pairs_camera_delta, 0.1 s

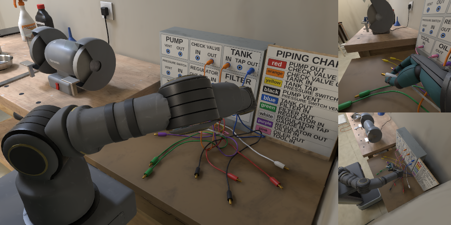R 27 48 823, -67 72 17, -30 -48 83, 2, tips 17 29 105, 13 50 105, 6 38 52. Base. Camera 550, -1 -86 -51

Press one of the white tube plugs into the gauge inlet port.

position x=+24 y=-35 z=-3 rotation rx=-6.7 ry=+17.2 rz=+8.3 grip=-2 thumb thumb_x=+0 thumb_y=+9 thumb_z=-3 index index_x=+2 index_y=-9 index_z=-3 middle middle_x=+0 middle_y=+0 middle_z=+0
